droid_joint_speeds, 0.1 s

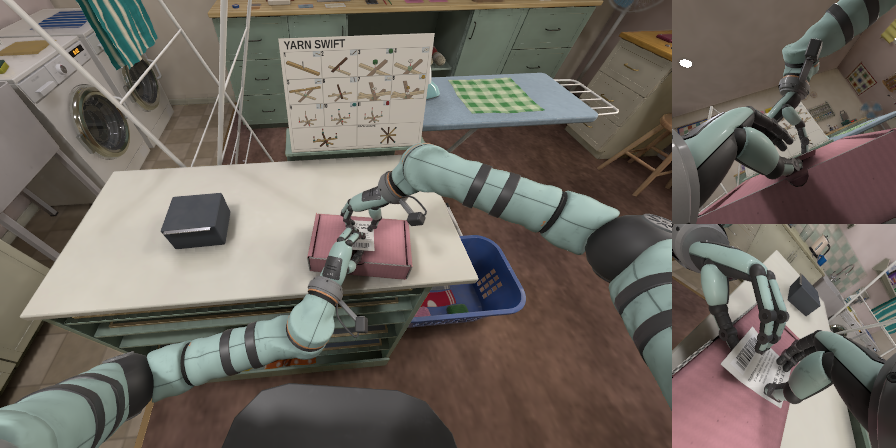R joints 67 40 -63 89 106 -63 -11, 490 -27 72, 1 0 -100, 15 99 1, 29, tips 13 18 105, 18 60 105, 4 59 105. L joints 24 24 -63 110 -51 -61 124, 435 -25 83, 75 -47 -47, -56 -7 -82, 21, tips 12 -20 104, 17 -53 105, 4 -53 105. Torso joints 289. Base. Camera 110 5 552, 62 4 -78, 6 -100 0

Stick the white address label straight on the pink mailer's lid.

[0.00, 0.00, 0.00, -0.01, 0.00, 0.00, -0.01, 0.63, 0.000, 0.000, 0.000, 0.000, 0.000, 0.000, 0.000, 0.000, 0.000, 0.00, 0.00, 0.00, 0.00, 0.00, 0.00, 0.00, 0.74, -0.001, -0.014, 0.003, 0.000, 0.000, 0.000, 0.000, 0.000, 0.000, 0.000, 0.000, 0.000, 0.00]
